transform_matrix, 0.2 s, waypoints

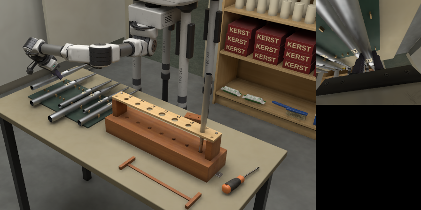R 550 -296 74, -52 0 -85, -1 -100 1, 24. Base. Camera 1604 1139 933, -68 -52 -51, -62 79 1
matrix: 0.853 -0.006 -0.523 0.550 -0.008 -1.000 -0.002 -0.296 -0.523 0.006 -0.853 0.074; gripper: 0.024
base: 0.000 0.000 0.000

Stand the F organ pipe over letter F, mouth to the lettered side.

matrix: 0.869 -0.006 -0.494 0.547 -0.004 -1.000 0.005 -0.248 -0.494 -0.003 -0.869 0.116; gripper: 0.019
